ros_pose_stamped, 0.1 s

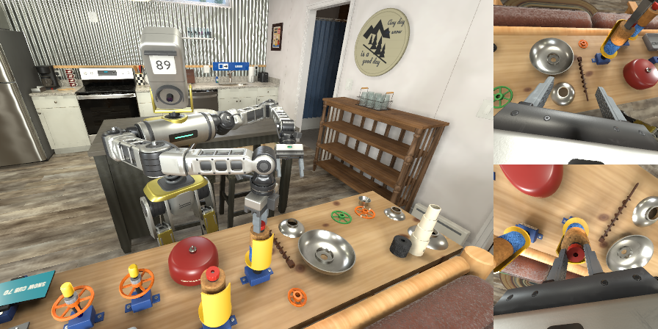R 551 23 226, 0 0 -100, -36 93 0, 31. L 420 294 247, 58 -41 -71, -58 -82 0, 79. Base. Camera 933 -339 685, -70 56 -45, 62 79 2
right_pose: {position: {x: 0.5514, y: 0.0230, z: 0.2262}, orientation: {x: -0.184, y: 0.983, z: 0.001, w: 0.000}}
right_gripper: {position: 0.0309}
left_pose: {position: {x: 0.4204, y: 0.2941, z: 0.2468}, orientation: {x: 0.881, y: -0.278, z: 0.364, w: 0.116}}
left_gripper: {position: 0.0795}
base: {forward: 0.0000, left: 0.0000, turn_left: 0.000}

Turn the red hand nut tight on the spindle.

right_pose: {position: {x: 0.5514, y: 0.0231, z: 0.2252}, orientation: {x: -0.011, y: 1.000, z: 0.001, w: 0.000}}
right_gripper: {position: 0.0000}
left_pose: {position: {x: 0.4205, y: 0.2940, z: 0.2469}, orientation: {x: 0.881, y: -0.279, z: 0.364, w: 0.116}}
base: {forward: 0.0001, left: 0.0000, turn_left: 0.000}
